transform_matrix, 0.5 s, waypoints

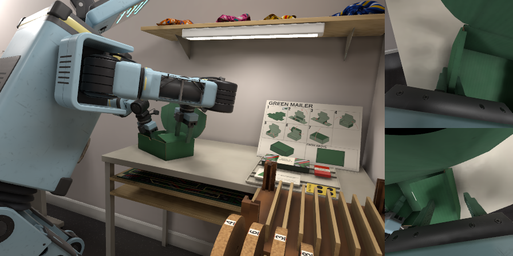R 522 -82 97, 3 20 -98, -12 -97 -20, 70. L 541 149 22, 38 -3 -92, -11 -99 -1, 9. Base. Camera -254 -874 335, 72 68 -17, 69 -72 5
right matrix: 0.992 -0.121 0.030 0.522 -0.124 -0.972 0.198 -0.082 0.005 -0.200 -0.980 0.097; gripper: 0.070
left matrix: 0.919 -0.106 0.380 0.541 -0.100 -0.994 -0.034 0.149 0.382 -0.007 -0.924 0.022; gripper: 0.009
base: 0.000 0.000 0.000

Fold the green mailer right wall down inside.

right matrix: 0.938 -0.123 0.324 0.519 -0.127 -0.992 -0.010 -0.072 0.323 -0.031 -0.946 0.057; gripper: 0.061
left matrix: 0.916 -0.108 0.387 0.541 -0.102 -0.994 -0.038 0.147 0.389 -0.005 -0.921 0.022; gripper: 0.007
